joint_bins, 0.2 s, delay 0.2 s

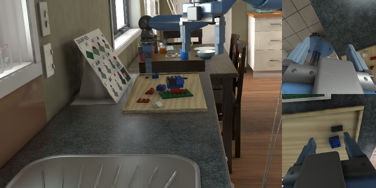R joints 46 33 57 0 -90 -21, 463 -603 956, 0 1 -100, -42 -91 -1, 72. L joints 1 50 65 0 -115 23, 687 221 1175, 0 0 -100, 41 -91 0, 94. Torso joints 837. Base. Camera 1273 1124 1342, -39 -88 -26, -91 42 -6

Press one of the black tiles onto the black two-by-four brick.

129 129 126 128 129 127 196 128 128 128 128 128 128 255 128 128 128 128
